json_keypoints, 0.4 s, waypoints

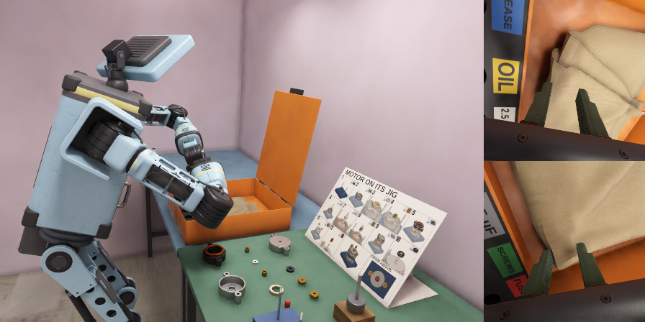R 422 -77 67, 28 -6 -96, 96 4 28, 33. L 420 102 68, 28 -5 -96, 96 3 28, 33. Base. Camera 54 -1219 642, 35 89 -28, 93 -35 5
{"right": {"points": [388.5, -70.2, 181.6, 396.6, -77.7, 59.2, 447.5, -75.8, 73.9]}, "left": {"points": [386.7, 107.1, 183.2, 445.9, 102.3, 75.6, 395.1, 100.8, 60.8]}, "base": [0.0, 0.0, 0.000]}

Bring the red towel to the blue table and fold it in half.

{"right": {"points": [394.7, -81.8, 251.9, 394.9, -88.8, 128.8, 449.6, -78.4, 141.5]}, "left": {"points": [390.2, 109.9, 252.6, 444.5, 114.3, 142.2, 392.0, 104.1, 129.6]}, "base": [0.0, -0.3, 0.000]}
